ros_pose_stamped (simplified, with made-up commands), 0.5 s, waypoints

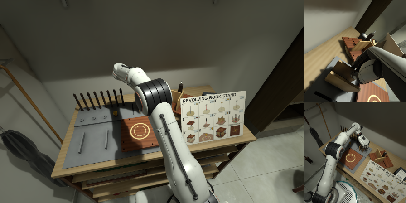R 729 52 938, 0 -2 -100, 0 -100 2, 1, tips 21 56 176, 33 78 178, 6 78 178, -14 58 85, -30 57 77. Base. Camera 24 141 1568, 72 -14 -67, -19 -98 0
pose: {position: {x: 0.7290, y: 0.0524, z: 0.9384}, orientation: {x: 1.000, y: -0.001, z: -0.002, w: 0.009}}
gripper: {position: 0.0014}
thumb: {thumb_x: 0.0211, thumb_y: 0.0556, thumb_z: 0.1763}
index: {index_x: 0.0333, index_y: 0.0783, index_z: 0.1781}
middle: {middle_x: 0.0065, middle_y: 0.0782, middle_z: 0.1778}
ring: {ring_x: -0.0135, ring_y: 0.0575, ring_z: 0.0850}
little: {little_x: -0.0301, little_y: 0.0573, little_z: 0.0767}
base: {forward: 0.0000, left: 0.0000, turn_left: 0.000}

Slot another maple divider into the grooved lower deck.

pose: {position: {x: 0.7297, y: 0.0513, z: 0.9788}, orientation: {x: 1.000, y: 0.021, z: -0.004, w: 0.009}}
gripper: {position: 0.0000}
thumb: {thumb_x: 0.0261, thumb_y: 0.0946, thumb_z: 0.1583}
index: {index_x: 0.0291, index_y: 0.0578, index_z: 0.1692}
middle: {middle_x: 0.0070, middle_y: 0.0589, middle_z: 0.1678}
ring: {ring_x: -0.0145, ring_y: 0.0587, ring_z: 0.0804}
little: {little_x: -0.0302, little_y: 0.0586, little_z: 0.0732}
base: {forward: -0.0002, left: 0.0000, turn_left: 0.000}
